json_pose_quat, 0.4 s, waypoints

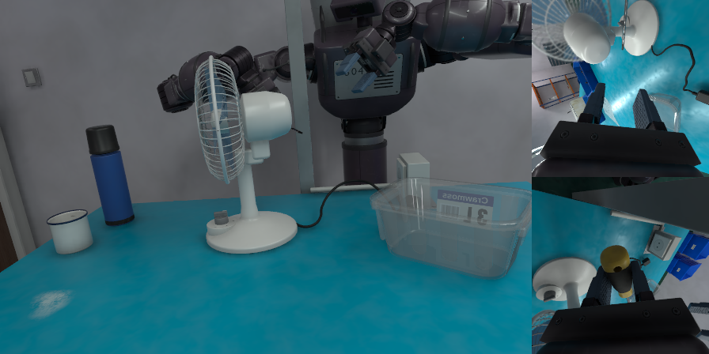R 476 -264 980, -9 48 -88, -38 79 47, 32. L 576 -72 1071, 41 -65 -65, -24 61 -76, 45. Camera 1473 -136 1113, -95 -16 -27, -14 98 -11
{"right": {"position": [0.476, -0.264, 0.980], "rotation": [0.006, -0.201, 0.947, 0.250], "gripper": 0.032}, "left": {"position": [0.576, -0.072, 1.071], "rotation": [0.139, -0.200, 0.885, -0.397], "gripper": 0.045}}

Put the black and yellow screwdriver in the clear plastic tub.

{"right": {"position": [0.501, -0.215, 1.044], "rotation": [0.019, -0.242, 0.928, 0.283], "gripper": 0.000}, "left": {"position": [0.562, -0.118, 1.065], "rotation": [0.156, -0.239, 0.821, -0.494]}}
